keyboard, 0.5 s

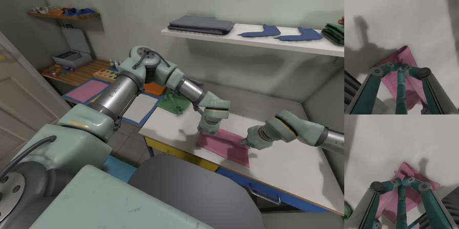R 361 501 270, 12 95 29, -36 32 -88, 4, tips 0 -9 146, 7 5 146, -11 7 145. L 180 501 344, 13 95 29, 36 -32 88, 4, tips 0 8 147, 10 -7 147, -9 -6 147. Base. Head 22 48. Camera 1320, 0 75 67, 100 0 0

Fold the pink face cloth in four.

R> a6 f18 s16 i2 l1 z13 L> a6 f18 s16 i2 l1 z17
